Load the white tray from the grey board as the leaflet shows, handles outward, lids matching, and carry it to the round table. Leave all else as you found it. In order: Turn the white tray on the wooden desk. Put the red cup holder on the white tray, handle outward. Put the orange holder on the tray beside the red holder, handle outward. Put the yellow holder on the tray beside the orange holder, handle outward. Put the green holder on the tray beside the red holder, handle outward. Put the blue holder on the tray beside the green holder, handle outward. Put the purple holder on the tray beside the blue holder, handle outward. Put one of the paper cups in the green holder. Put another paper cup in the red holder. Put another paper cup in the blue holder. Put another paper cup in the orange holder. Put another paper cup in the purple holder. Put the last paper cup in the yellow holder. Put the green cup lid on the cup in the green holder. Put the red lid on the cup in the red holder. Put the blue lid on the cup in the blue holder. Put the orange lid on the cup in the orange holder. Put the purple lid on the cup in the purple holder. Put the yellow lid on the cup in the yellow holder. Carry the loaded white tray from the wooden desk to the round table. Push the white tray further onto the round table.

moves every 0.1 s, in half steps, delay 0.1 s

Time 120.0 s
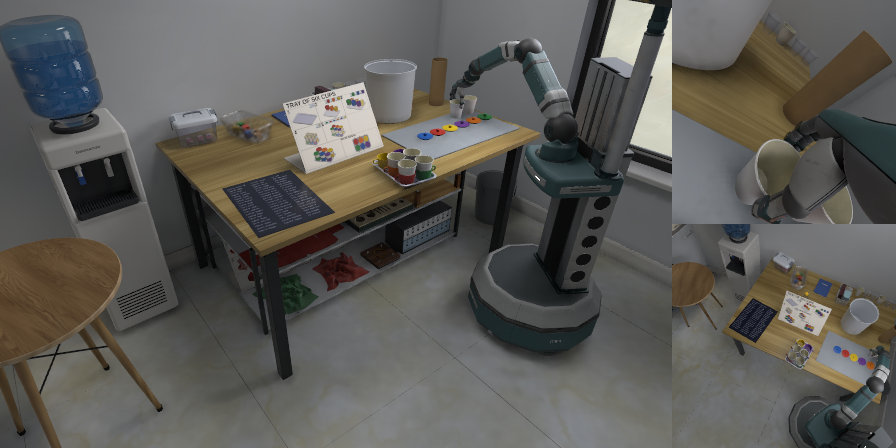C534 R645710829500600500468500595066t516505625i521586626m504587625e683622726

R500478500t500503500i500501500m500499500
R500456500t500506500i500499500m500498500
R500430500
R498414496t500505500i500497500m500498500
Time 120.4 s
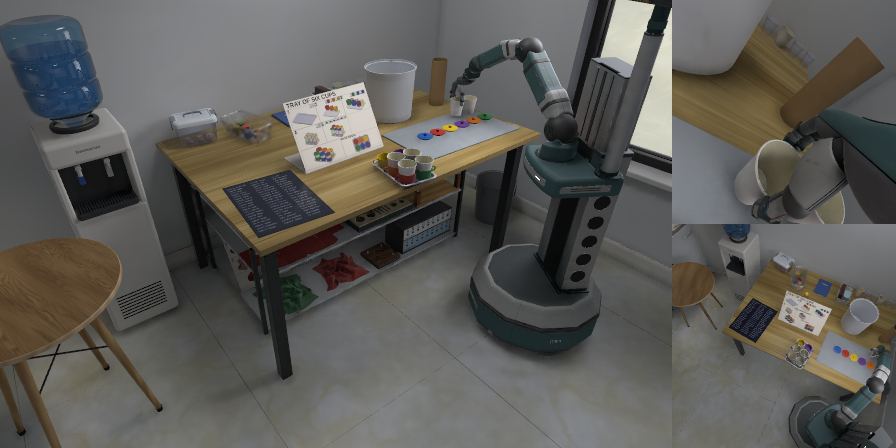C534 R645705829500600500468500595065t516506624i521586626m504586625e684621725

R485408479500496500500i500496500m500497500
R469416454500492500500
R449448425500488500500t500505500i500496500
R434480404500484500500
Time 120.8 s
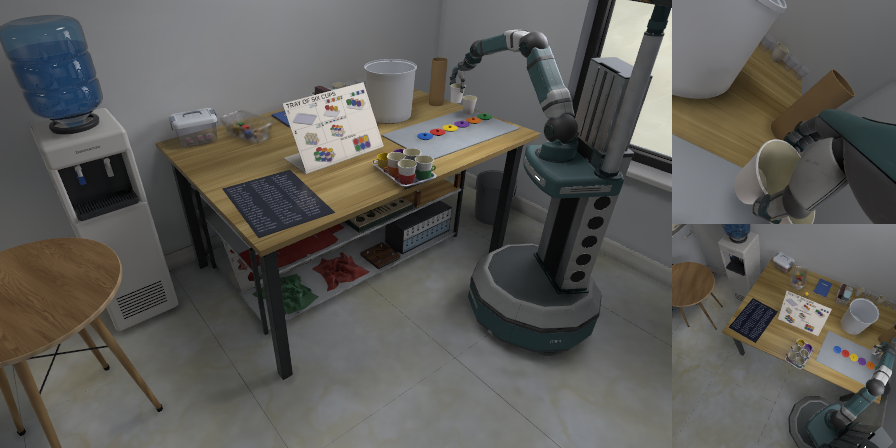C534 R640685823500600500464500593063t515507624i521585626m504585625e685611715

R427496392498480500500
R425500388498478500500
R423502389498478500500
R421502389498478500500
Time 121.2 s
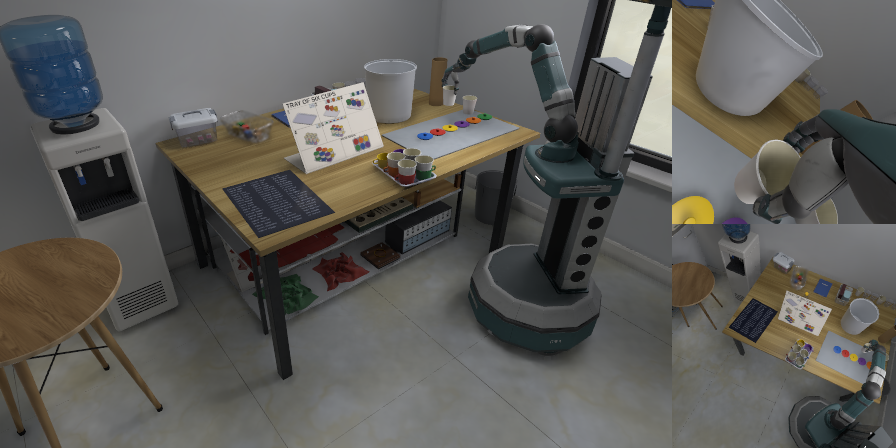C534 R625684800500600501451500587062t515508624i521584626m504585626e683603701

R421500389498478500500t500505500i499496500m500497500
R423500387498476500500
R421500387500476500500
R421500387500474500500
